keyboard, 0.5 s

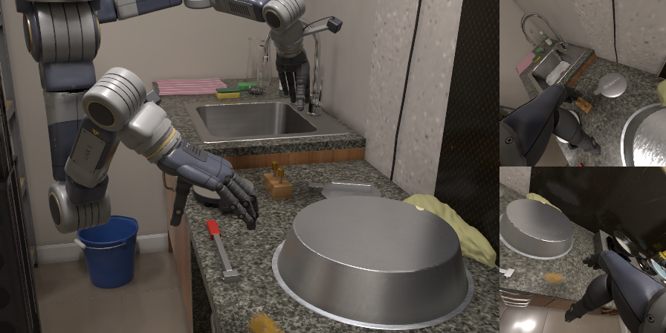R -52 378 762, 9 99 9, 100 -8 -2, 96, tips 15 -12 123, 21 106 124, 4 106 125, -13 107 122, -28 104 102. L 128 313 1240, 11 99 -12, -17 -10 -98, 96, tips 15 12 123, 21 -106 124, 4 -106 125, -13 -107 122, -28 -104 102. Base. Camera 617, 0 36 93, 100 -1 0

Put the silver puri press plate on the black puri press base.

B 43 15 -4.8
